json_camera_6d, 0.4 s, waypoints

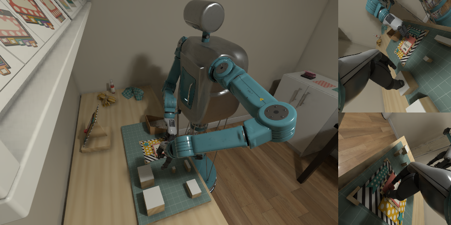R -9 167 964, -32 82 47, 33 56 -76, 12, tips 15 26 124, 15 62 126, 6 44 67. L -35 217 731, -35 82 45, 33 56 -76, 26, tips 15 -18 125, 15 -75 125, 7 -43 74. Base. Camera 1550, 3 -81 -59
{"right": {"position": [-0.009, 0.167, 0.964], "rotation": [0.887, 0.083, 0.454, 0.334, 0.564, -0.755], "gripper": 0.012, "thumb": [0.015, 0.026, 0.124], "index": [0.015, 0.062, 0.126], "middle": [0.006, 0.044, 0.067]}, "left": {"position": [-0.035, 0.217, 0.731], "rotation": [0.875, 0.118, 0.470, 0.331, 0.563, -0.757], "gripper": 0.026, "thumb": [0.015, -0.018, 0.125], "index": [0.015, -0.075, 0.125], "middle": [0.007, -0.043, 0.074]}, "base": [0.000, 0.000, 0.000]}

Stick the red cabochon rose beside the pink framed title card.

{"right": {"position": [-0.010, 0.174, 0.969], "rotation": [0.887, 0.088, 0.453, 0.333, 0.559, -0.760], "gripper": 0.000, "thumb": [0.016, 0.034, 0.123], "index": [0.016, 0.056, 0.124], "middle": [0.006, 0.044, 0.066]}, "left": {"position": [-0.035, 0.217, 0.731], "rotation": [0.876, 0.117, 0.468, 0.331, 0.561, -0.759], "gripper": 0.026, "thumb": [0.015, -0.019, 0.125], "index": [0.015, -0.075, 0.126], "middle": [0.007, -0.043, 0.074]}, "base": [0.000, 0.000, 0.000]}
